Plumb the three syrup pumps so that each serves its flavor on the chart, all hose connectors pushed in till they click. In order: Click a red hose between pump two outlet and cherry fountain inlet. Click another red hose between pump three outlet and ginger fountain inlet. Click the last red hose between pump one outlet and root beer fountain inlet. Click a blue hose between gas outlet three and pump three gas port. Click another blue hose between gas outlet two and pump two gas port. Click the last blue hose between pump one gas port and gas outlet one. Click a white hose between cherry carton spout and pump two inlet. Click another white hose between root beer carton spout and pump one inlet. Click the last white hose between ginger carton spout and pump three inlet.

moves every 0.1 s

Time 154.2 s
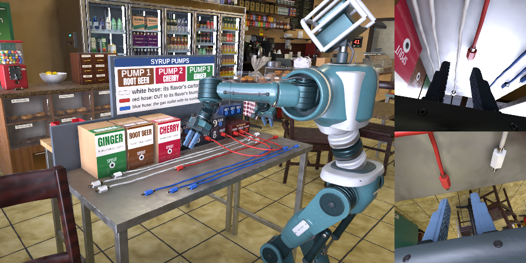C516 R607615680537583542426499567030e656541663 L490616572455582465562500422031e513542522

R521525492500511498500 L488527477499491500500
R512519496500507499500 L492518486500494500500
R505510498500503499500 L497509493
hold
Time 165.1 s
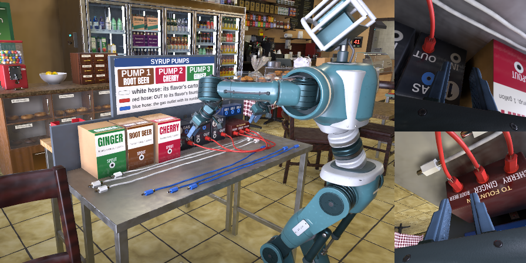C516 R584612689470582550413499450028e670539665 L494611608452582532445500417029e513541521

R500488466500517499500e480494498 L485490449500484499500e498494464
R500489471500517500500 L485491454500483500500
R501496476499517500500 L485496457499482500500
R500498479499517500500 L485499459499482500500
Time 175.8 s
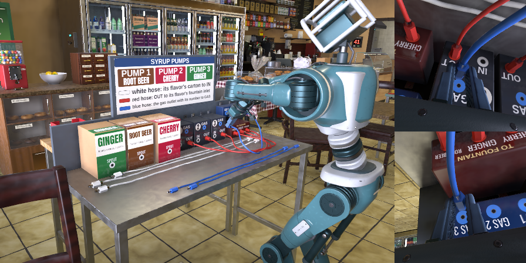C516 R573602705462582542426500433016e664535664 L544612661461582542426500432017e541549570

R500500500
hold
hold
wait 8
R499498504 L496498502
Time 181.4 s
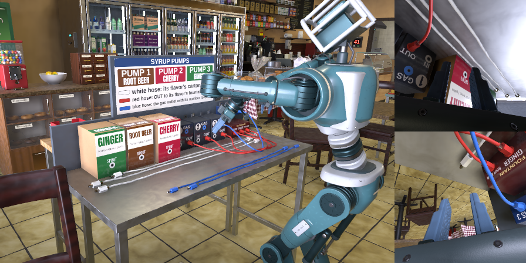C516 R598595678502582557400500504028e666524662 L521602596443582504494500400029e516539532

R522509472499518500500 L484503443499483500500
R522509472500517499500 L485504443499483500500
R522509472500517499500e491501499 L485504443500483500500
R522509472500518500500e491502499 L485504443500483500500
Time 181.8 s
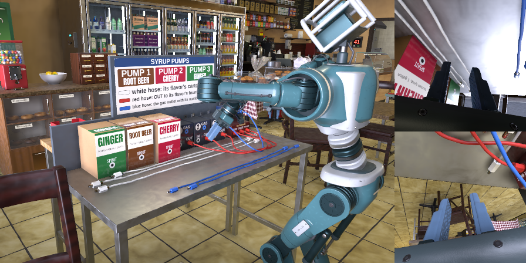C516 R608599666517582555404500529028e663525662 L514603572444582490519501402029e512540513

R522509473500518500500e493504500 L485503443499483500500
R520509474500517500500 L486503445499483500500
R517510477500517500500 L487504449500482500500
R516511479500517500500 L488507452500482500500
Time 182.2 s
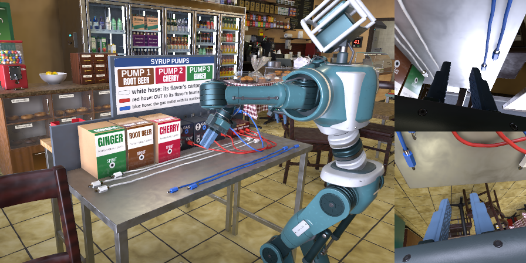C516 R618603653532582548417499556028e660528662 L508605545449582474547501412029e514542492

R519519475499514500500 L489513454499485500500
R522526470499511500500 L489519456499488500500
R521533471500510500500 L490529461500489500500
R518534476500510500500 L492536467500490500500
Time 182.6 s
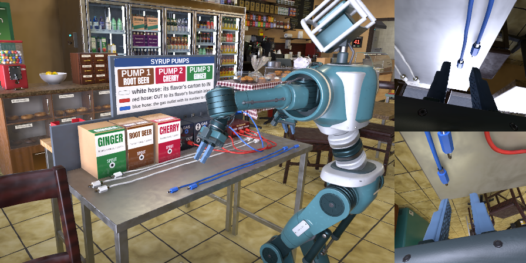C516 R627615641540582542428499569028e657535662 L504615527455582464562500422029e520545477

R512527484499507500500 L495530476500492500500
R508517490499504500500 L497520485500494500500e501499496
R504509495500502500500 L499510493e500498500
hold
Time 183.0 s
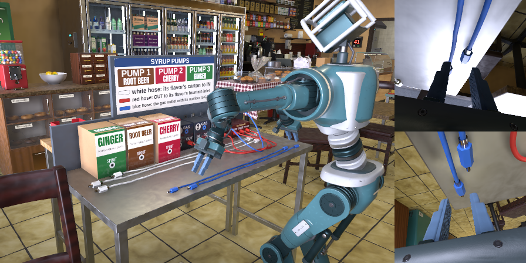C516 R630622638542582539432500573028e655541662 L503622521457582461568500426029e521546475

hold
hold
R504505504500500500494 L500505496500500500494
R509512508 L499512490
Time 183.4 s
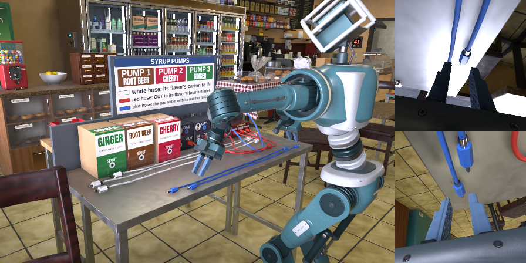C516 R630623638542582539432500573025e655542662 L503623520458582461568500426026e521546474

R513520511 L495520487500499500500
R514523512e510507502 L492523487e501502498
R512519510 L492519489e501502499
R508513506 L494512493e501502499
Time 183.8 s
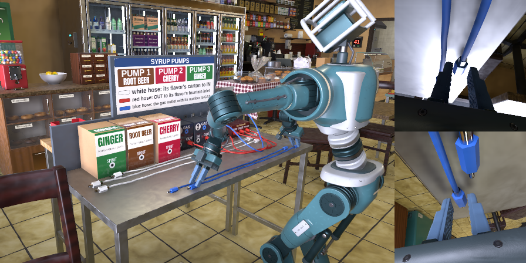C516 R636632643542582539432500573022e660545663 L500632515458582461568500427023e522547473

R503507503 L497506497e501503499
hold
R500500500
hold
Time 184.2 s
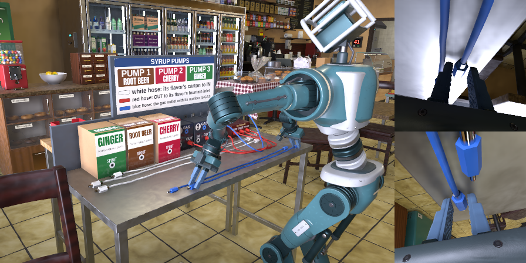C516 R637633644542582539432500573022e660546663 L499633514458582461568500427023e522548473

L500500500
hold
R500500500500500500478 L500500500500500500478
hold
hold
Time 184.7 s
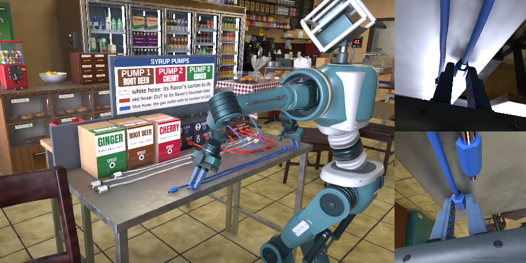C516 R637633644542582539432500573016e660546663 L499633514458582461568500427018e522548473

hold
R499495500 L500496500
R499487500 L501488501
R498474499 L501474502
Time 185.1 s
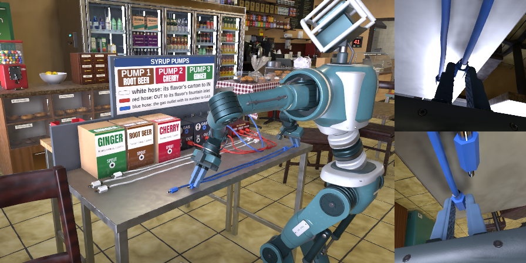C516 R636632644542582539432500573016e661544664 L499632514458582461568500427017e522548472

R496460498 L502459503500501500500
R494450498500498500500 L503450505500502500500
R493447498500497499500 L503447506499503500500
R491447499500497499500 L502446508499503500500
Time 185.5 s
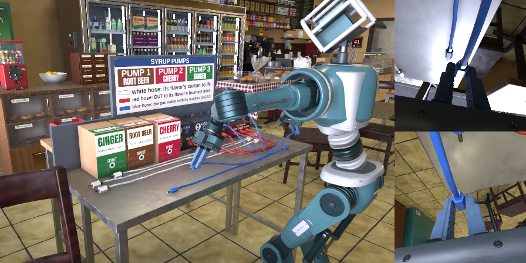C516 R634611643541582540430500572016e664533663 L500611517457582462566500425017e526545466

R489447501500496499500e503461493 L502446512499504500500
R486451505500492500500e502457489 L504451519499508500500
R480456511500487500500e503464489 L505457530500513500500
R477467516500484499500e502470489 L507467538500516500500
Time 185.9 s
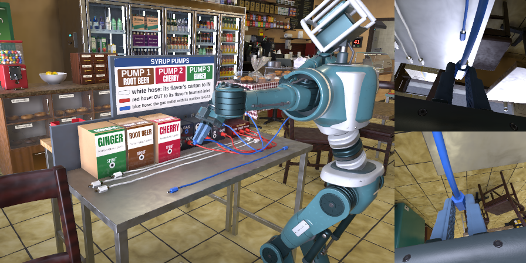C516 R627589645536582545422500563016e666517660 L502590525453582468556500417017e524542469

R476477520500482500500e502478491 L507477544499518501500e484486530
R476486522501481500500e504489496 L507486546500519501500e485485532
R477492523501482500500e505497500 L508491546500519500500
R477495522500482500500 L509495545500519499500
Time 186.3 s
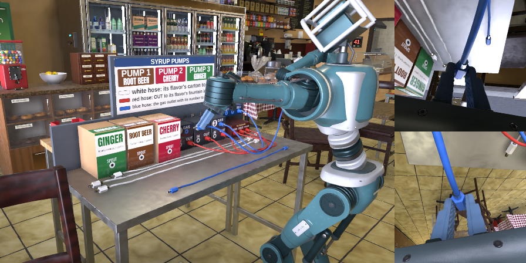C516 R617582654523582553408500539016e667511657 L505582545445582481532500405017e518536482

R476496522500481501500 L509497546500519499500
R476497522500481501500e507508504 L508498546501519500500
R475498523500481500500 L508498548501519500500
R474499523500481500500 L509498548500519500500
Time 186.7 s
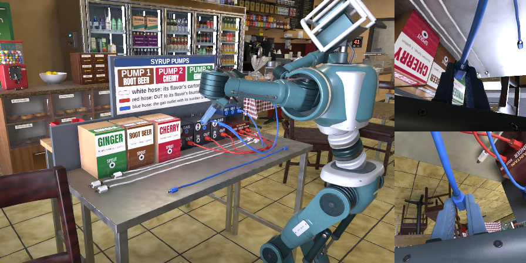C516 R607581664507582557401500512016e670514659 L509581565443582498503500400017e514533496

R473499522500481500500 L509499549500519500500
R473498522500481501500 L509499550501519500500
R471498523501481501500 L509499551501519500500
R470499523501481500500 L509498552500519500500
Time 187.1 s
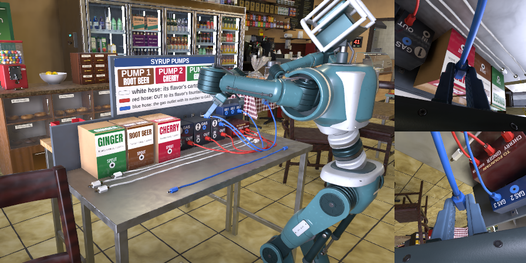C516 R594580674491582557401500484016e670516660 L512581587444582514475500403017e513532511

R469500522500481500500 L508499553500519500500
R468501522500481500500 L508502553501519499500
R467503523500481500500 L509505554501519499500
R468509522500482501500 L509511553501518500500e507503533
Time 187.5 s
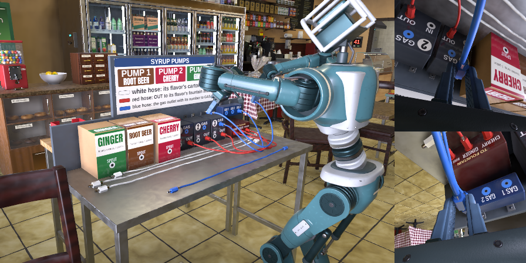C516 R581581684476582552410501457016e667519661 L516582610451582529449500414017e515532526

R470515521500484501500e488512502 L509520551500517500500
R473521518500486500500e484512501 L507529547500514500500
R476525515500488500500 L506537541501512500500
R480530512500491500500 L505543533501509500500
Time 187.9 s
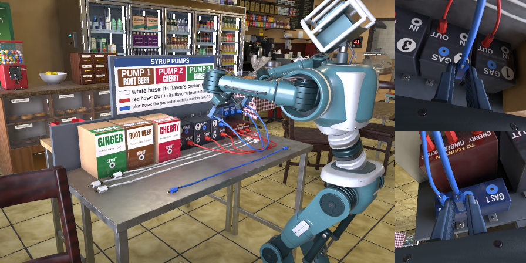C516 R570588691466582546420500440016e661525661 L519592629458583537433499426017e519537540

R485532510500494500500 L504545527501507500500
R489528507499496500500 L503541519501504500500
R493521504 L501530511500502500500
R497512501500499500500 L500517505
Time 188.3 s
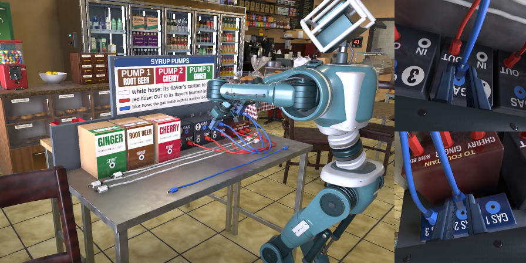C516 R563601696462582542426500433016e655533662 L520611640461582542426500432017e522547547

L500507501
hold
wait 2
R500500500
R500500501 L499500500
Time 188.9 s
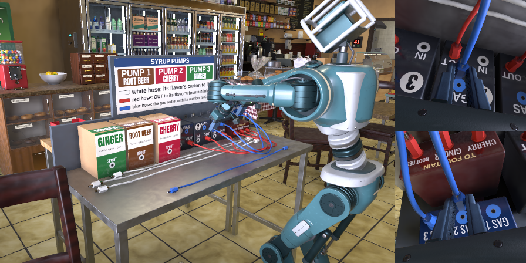C516 R563602696462582542426500433016e655533662 L521612640461582542426500432017e522548548

R499498504499500499500 L495499501500501500500
R497497507497499498500 L491498503
R496497509 L491497504501501499500
R495498509499499499500 L492498504
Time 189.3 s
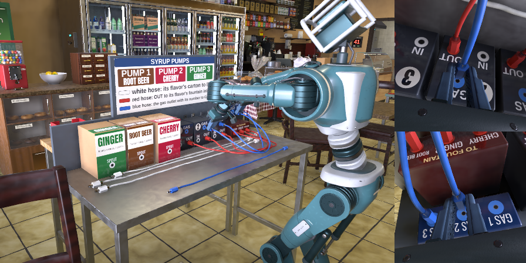C516 R562601699463584540427500432016e653534661 L517612642462582543425501433017e522547548

R496498507 L493499504
R495499506 L495500505
R494500506 L495500507
R494500506 L494500507
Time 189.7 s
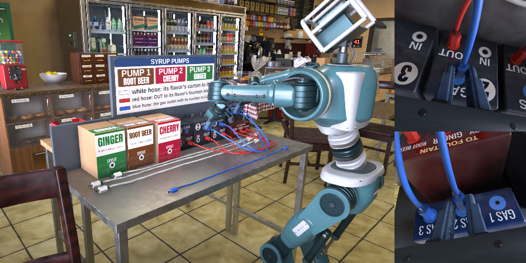C516 R560601701463584539427500432016e651535661 L515612644463582543425501434017e523548549

R496500504 L496500504
hold
R498499502
hold
R498499502 L497500503
R495499506 L495500506
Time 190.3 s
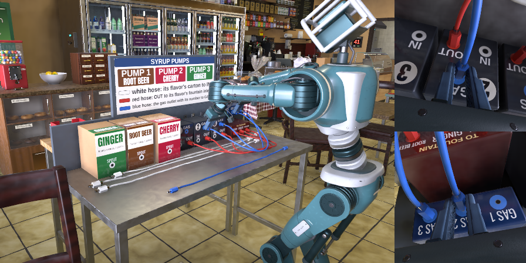C516 R560601702464585539427500432016e649536660 L514612644463583542425500433017e523548549

R491499509 L492499509
R491499510 L492499509
R491500510 L492500510
L492500510
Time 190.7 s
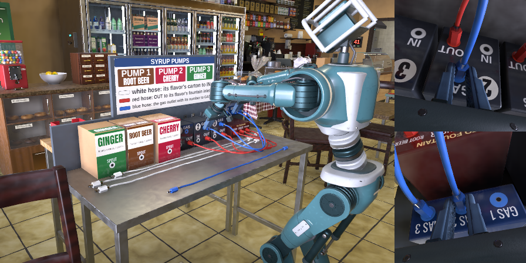C516 R558601703464585538427500432016e646537659 L513611645463583541426500433017e525548551

hold
R497499504 L497500504
R499499501 L499500502
R501499500 L501499500
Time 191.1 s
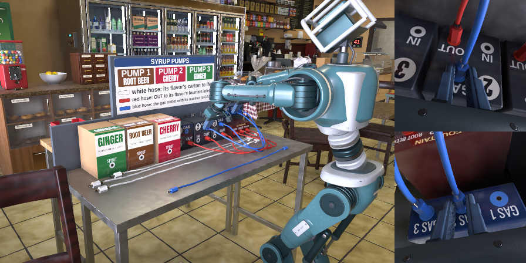C516 R558601704464585539427500432016e647537659 L513612646463583542425500433017e524548551

R502499498 L502499498
hold
hold
R502499498500501500512 L502499499500500500512
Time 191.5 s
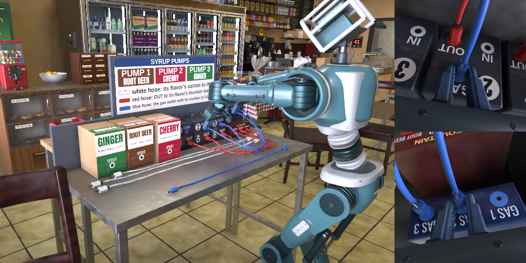C516 R558601704463584540427500432016e648537660 L513612646463582543425501433017e524548550

hold
R501499499500500500500
hold
R500500500 L500500499
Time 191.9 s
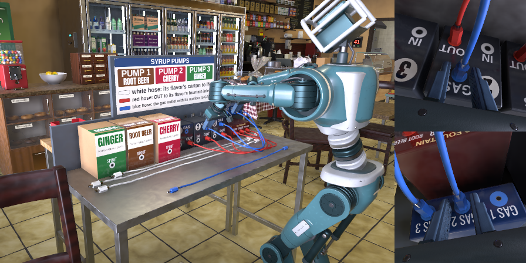C516 R558601704463584540427500432028e648536660 L513611646463582543425501433029e524548550

R502493498500501500500 L502493497500499501500
R505486496500503500500 L503485494500497501500
R510479490500506500500 L503478485499494500500
R514476483500509500500 L502476474499490499500
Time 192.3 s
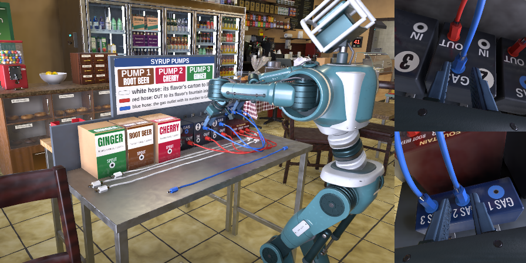C516 R560597702464584541425500434028e651532660 L514607644461582542427500431029e523545548

R516481479500513500500e510478499 L496482464500486500500
R518490478500516500500e505481498 L491492456500484500500
R521498473500517499500 L487499451500483500500
R523502469500517500500 L486500449499484500500
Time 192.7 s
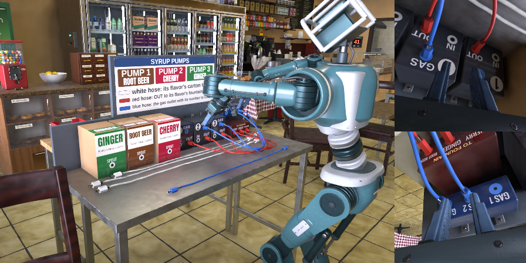C516 R568590691475584548411500454028e655524660 L511601625452582531446500416029e517541537

R522503470501518500500 L487501450499485500500
R520505474501518500500 L488501454500485500500
R517506476500517499500 L487503456500483500500
R516507478500517499500 L487503456499482500500
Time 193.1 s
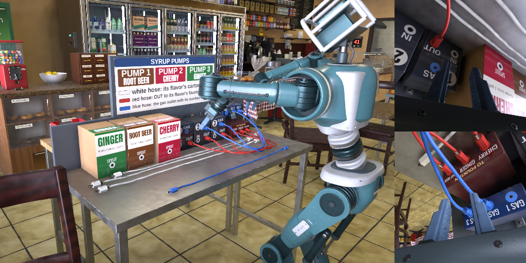C516 R577592681487583554403500475028e654521659 L507601607447582521463501407029e514540524

R516507478500517500500 L487503453499482500500
R518508476500518500500 L487503449499482500500
R519508474500518500500e490498496 L486504447500482499500
R519509473500517500500e489497495 L486504447500482499500
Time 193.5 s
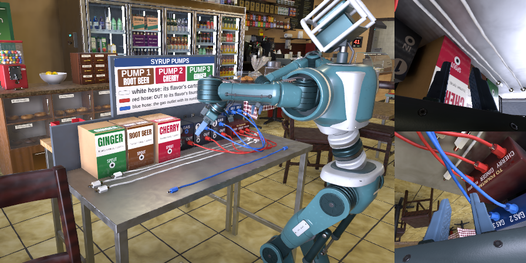C516 R585595669503583556400500504028e650521658 L501602582443582504493500400029e512541510

R519508473500517500500e489501496 L486503447499482500500
R519509473500518500500 L486503447499482500500
R520509473500518500500 L487503447500483500500
R519509472500517499500 L487503447500483500500
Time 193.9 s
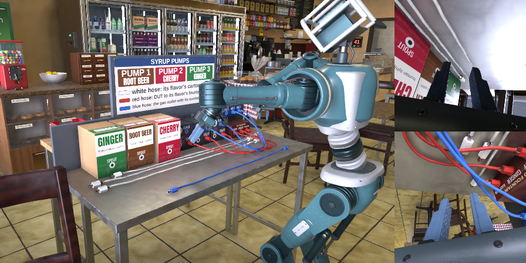C516 R594599657517583554405500530028e646522656 L495603559444582489519500402029e514542493

R518509474500517499500 L487503447499482500500
R517510476500517500500 L487503449499482500500
R516509478500518500500 L489504455500482500500
R515510479500517500500 L491507461500483500500
